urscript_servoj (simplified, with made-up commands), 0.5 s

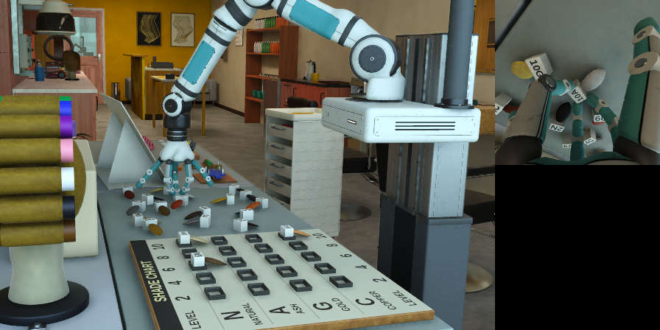R joints 32 54 93 0 33 -124, 541 -295 28, 0 0 -100, -5 100 0, 28, tips 0 -21 146, 107 -35 134, 13 19 145, -13 18 146, -108 -35 134. Torso joints 835. Base. Camera 684 1479 433, -19 -96 -18, -98 19 2
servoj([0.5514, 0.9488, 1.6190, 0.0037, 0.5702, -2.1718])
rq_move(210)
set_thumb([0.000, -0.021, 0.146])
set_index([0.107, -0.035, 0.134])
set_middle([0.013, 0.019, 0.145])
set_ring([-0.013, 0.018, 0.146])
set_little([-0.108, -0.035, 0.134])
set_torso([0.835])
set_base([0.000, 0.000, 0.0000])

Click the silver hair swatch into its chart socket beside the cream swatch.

servoj([0.5148, 0.8276, 1.7136, 0.0034, 0.5962, -2.1347])
rq_move(233)
set_thumb([0.000, -0.002, 0.134])
set_index([0.096, -0.031, 0.142])
set_middle([0.003, 0.003, 0.136])
set_ring([-0.003, 0.004, 0.136])
set_little([-0.100, -0.033, 0.140])
set_base([0.000, 0.000, -0.0001])
